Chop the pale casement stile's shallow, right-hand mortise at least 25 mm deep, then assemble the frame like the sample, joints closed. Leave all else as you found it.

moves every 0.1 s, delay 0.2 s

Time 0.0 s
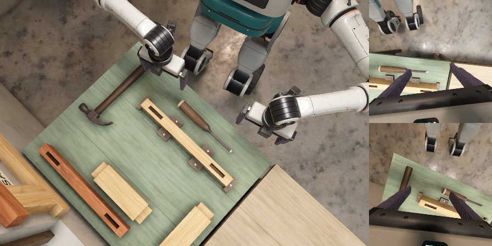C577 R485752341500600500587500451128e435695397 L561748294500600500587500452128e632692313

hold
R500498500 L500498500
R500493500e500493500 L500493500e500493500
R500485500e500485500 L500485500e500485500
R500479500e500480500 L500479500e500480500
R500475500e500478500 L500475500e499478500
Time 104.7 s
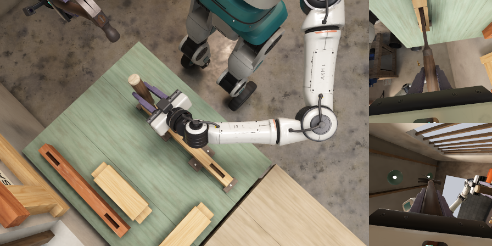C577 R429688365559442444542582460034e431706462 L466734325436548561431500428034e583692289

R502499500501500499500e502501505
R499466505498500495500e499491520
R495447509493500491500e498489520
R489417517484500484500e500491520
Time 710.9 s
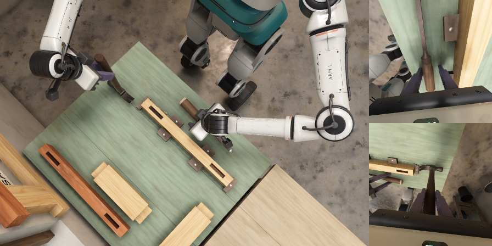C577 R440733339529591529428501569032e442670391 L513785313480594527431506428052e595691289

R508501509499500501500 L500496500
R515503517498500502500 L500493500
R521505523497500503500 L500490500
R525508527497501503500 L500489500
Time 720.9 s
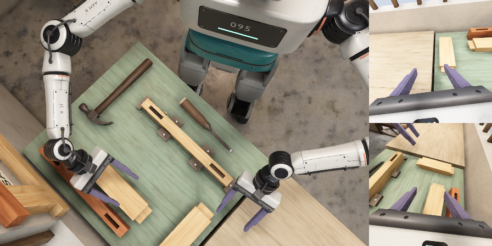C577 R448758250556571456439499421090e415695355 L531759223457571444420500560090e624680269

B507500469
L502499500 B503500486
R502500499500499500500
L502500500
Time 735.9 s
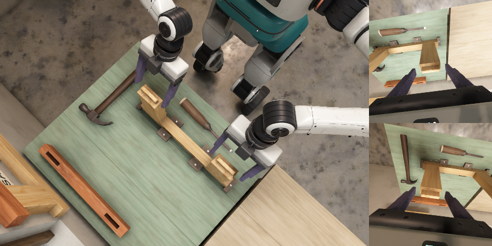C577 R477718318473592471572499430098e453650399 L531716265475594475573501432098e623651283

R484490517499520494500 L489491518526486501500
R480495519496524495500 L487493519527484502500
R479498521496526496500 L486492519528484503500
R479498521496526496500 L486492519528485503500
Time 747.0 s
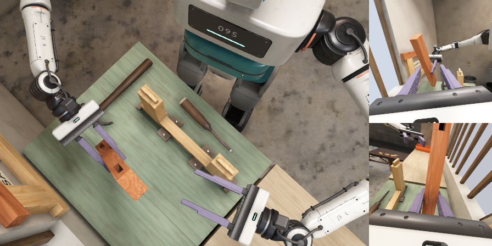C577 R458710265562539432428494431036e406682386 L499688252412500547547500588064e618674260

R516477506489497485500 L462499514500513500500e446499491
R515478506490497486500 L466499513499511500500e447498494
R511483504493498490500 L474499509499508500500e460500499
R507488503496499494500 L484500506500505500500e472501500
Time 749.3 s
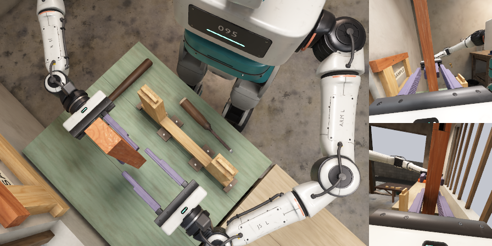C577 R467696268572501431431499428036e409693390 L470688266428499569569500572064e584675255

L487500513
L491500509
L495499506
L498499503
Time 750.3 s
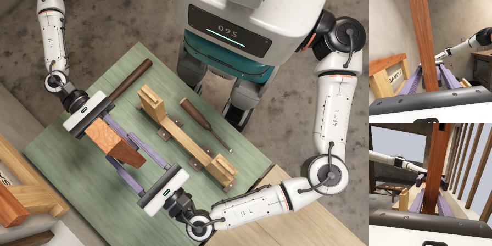C577 R467696268572501431431499428036e409693390 L461688275428499569569500572064e579676256

L500500500500500500460
L500500501500500500490
L500500501500500500490
L500500501500500500490
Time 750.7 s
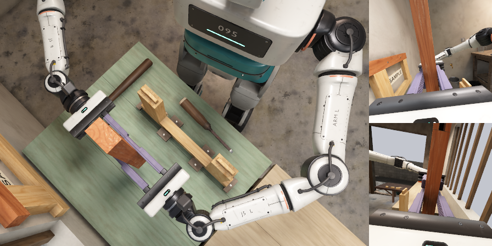C577 R467696269572501431431499428036e409693390 L461688275428499569569500572036e579676256

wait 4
R500499500499500500530
hold
L501499500
L501499500
hold
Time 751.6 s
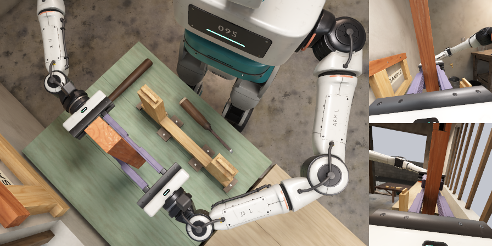C577 R467697269572500431431499428037e409693390 L461688275428500569569501572036e579676256

hold
R499501501
R497501504
R492501508
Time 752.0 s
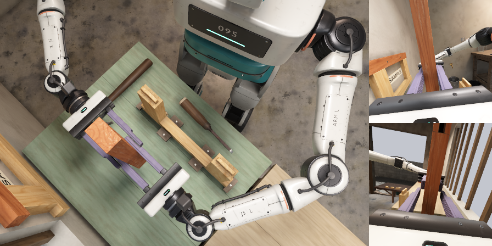C577 R467696268572500431431499428066e409693390 L461688275428500569569500572036e579677256

R488500512
R485500515
R484500516
R484500516
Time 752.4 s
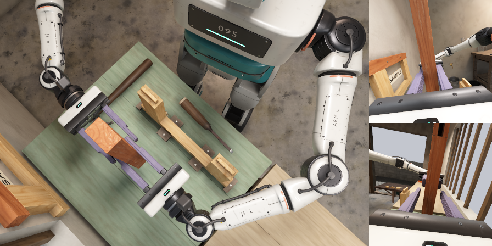C577 R462696273572500431431499428066e409691395 L461688275428500569569500572036e579676256

R484500517
R483501519 L501498499498501498500
R484502521 L504498498494501495500e503480499
R484504523 L507497497490500491500
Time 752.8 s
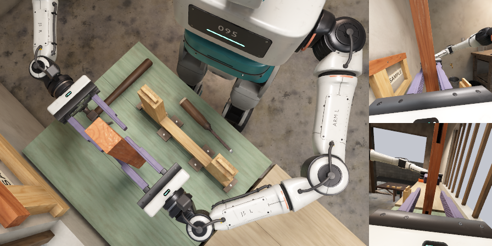C577 R456696280572500431431499428066e409688401 L461688274428500569569500572036e579676256

R485505525 L509496494487500486500
R485505526 L511495492485500484500
R485505526 L512493491483500484500
R485505526 L513494491483500483500
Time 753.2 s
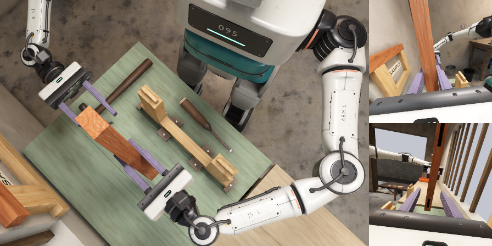C577 R448698290572500431431499428066e410681409 L465687272431525568570500572036e580664255

R486505526 L514493491484500483500
R485506526 L514494491483500484500e492459516
R485506526 L515496492483500484500e490461519
R485505526 L517500499483500483500e492465519
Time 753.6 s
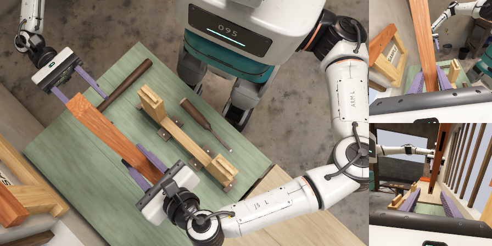C577 R441701303572500430430499428066e411671416 L471685268444563554570500572036e578640261

R485505526 L520505507483500483500e496466520
R486507526 L523511514484500483500e497466523
R487507526 L525515519484500483500e496467525
R490510525 L525516521483500483500e493468528
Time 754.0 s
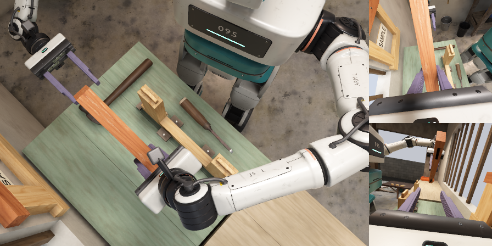C577 R434704315572500430430499428066e413664419 L480688270465587534569500572036e575624271

R495514523 L525515521483501483500e488471531
R499517522 L526515521485501484500e487475532
R502520522 L526516522488500486500e489480530
R504522521 L525518521491500490500e494485523
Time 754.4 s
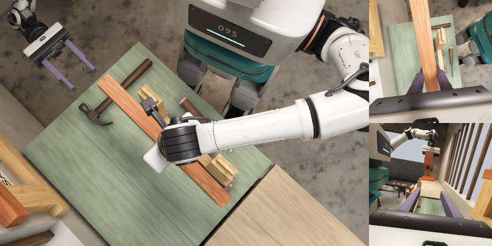C577 R431710326572500431431499428066e414661420 L491696279489599509569500572036e571611285

R504522521 L522520521495500495500e500489515
R504521520 L518521518498500498500
R504521520 L513519512
R503517517 L507515507
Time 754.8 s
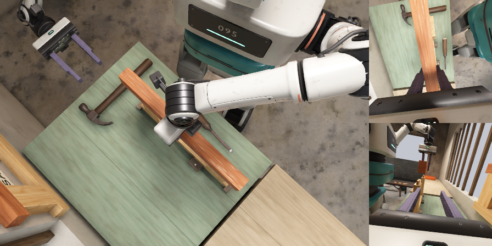C577 R432718334572500430430499428066e414661420 L500704287499600500569501572036e569606292

R502512511 L502509503
R502507506 L500504501
R501503503
hold
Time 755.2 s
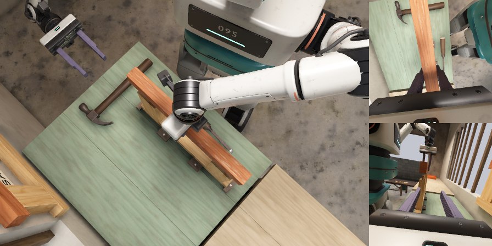C577 R433725340572500431431499428066e413663420 L503710290500600500569500572036e569606292

hold
L500498500
hold
hold
L499498500
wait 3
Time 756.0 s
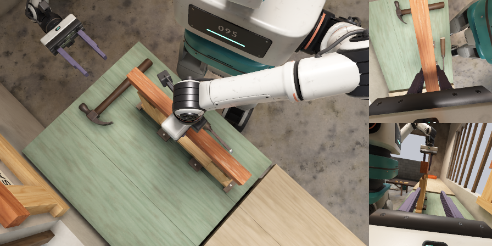C577 R434725340572500431431499428066e413664420 L503710290500600500569500572036e569606292

L500500501
L500502500500500499500
L501503500
L501504500
L501504500
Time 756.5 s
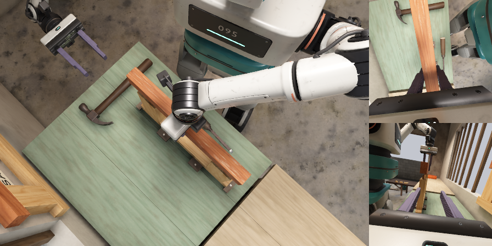C577 R434725340572500431431499428066e413664420 L503711290500600500569500572036e568606292

L500503500
L500503500
L500504500
L500504500
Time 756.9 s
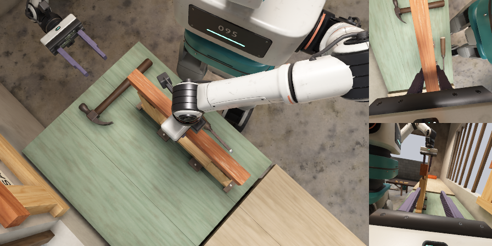C577 R433725340572500431431499428066e413664420 L503714290500600500569500572036e567607291

L500504500500500500500
L500503501
L500503501
L500503500
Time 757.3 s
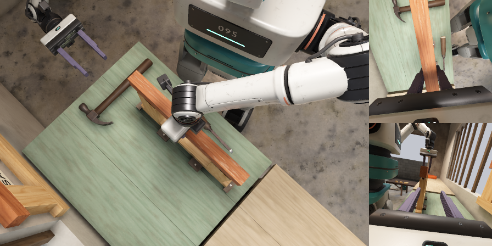C577 R433725340572500431431499428066e413664420 L503716290501600500569500572036e566608291

L500503500
L500503500
L500503501
L500502501
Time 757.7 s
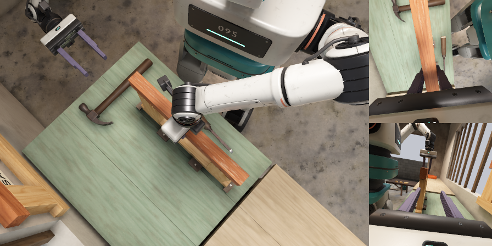C577 R433725340572500431431499428066e413664420 L503718290501600500569500572036e565609290

L500501500
hold
hold
hold
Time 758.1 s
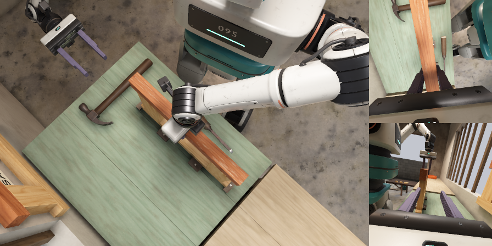C577 R433725340572500431431499428066e413664420 L503720290500600500569500572036e564609290

L500500501
L500503501
L500504500
R500500500 L501505500
L501506500
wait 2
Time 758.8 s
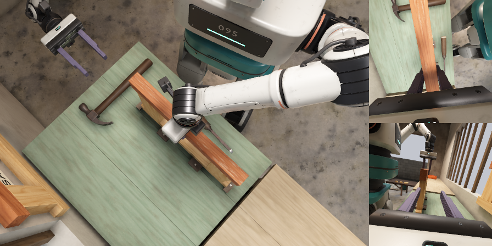C577 R434725341572500431431499428066e413663420 L503720290500600500569500572036e564609290

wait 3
L500499500500500500500
hold
hold
L500499500
L500500500500500500540
L500500500500500500540
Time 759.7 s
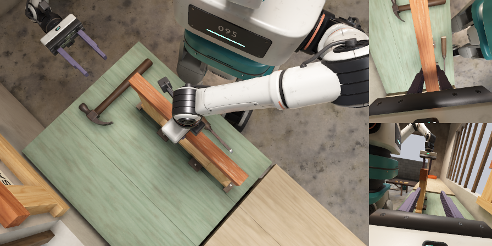C577 R434725341572500431431499428066e413663420 L503720290500600500569500572036e564609290

L500500500500500500540
L500500500500500500540
L500500500500500500536
hold
hold
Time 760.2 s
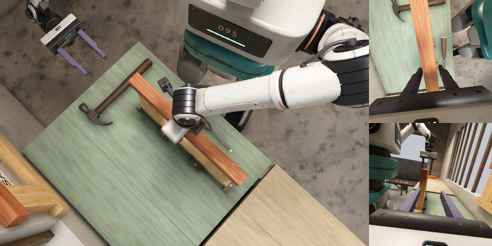C577 R434725341572500431431499428066e413663420 L503720290500600500569500572065e564609290

hold
hold
L500499500
L501496501
L501487501
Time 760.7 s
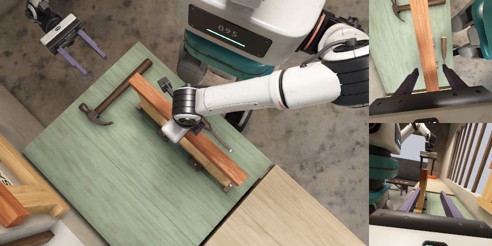C577 R434725341572500431431499428066e413663420 L503720290500600500569500572080e564609290

L500475501
L502468498
L507467494
L515470489500500499500e526496495
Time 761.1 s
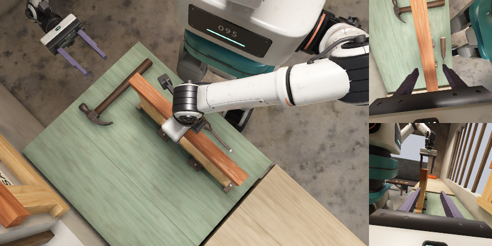C577 R434725341572500431431499428066e413663420 L503714290500600500569500572080e567607290

L523472483e532499490
L528475478e538504484
L530478476e538506485
L525484481e529505492
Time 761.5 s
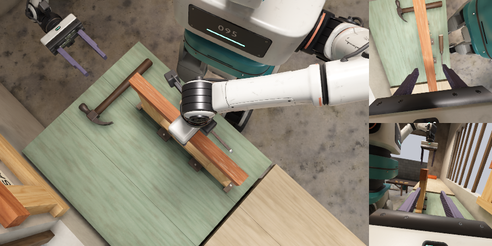C577 R434725341572500431431499428066e413663420 L509700285500600500569500572080e579605289

L517489487e520505494
L509494493e510504495
L503498497
hold
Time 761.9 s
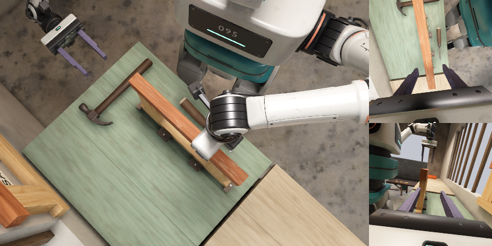C577 R434725341572500431431499428066e413663420 L521692277500600500569500572080e594608283

hold
hold
hold
hold
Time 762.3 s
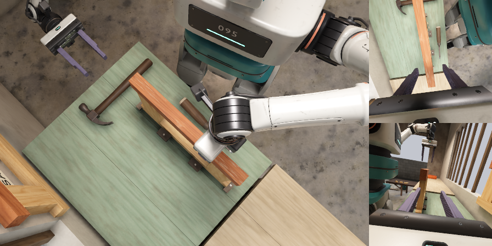C577 R434725341572500431431499428066e413663420 L521692276501600500569500572080e593608283

hold
hold
hold
hold
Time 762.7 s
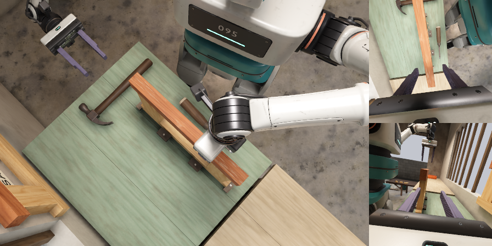C577 R434725341572500431431499428066e413663420 L521692276501600500569500572080e593608283

hold
hold
hold
hold
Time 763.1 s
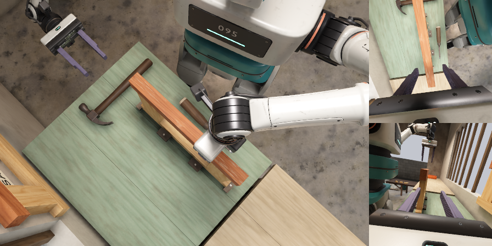C577 R434725341572500431431499428066e413663420 L521692276501600500569500572080e593608283

done
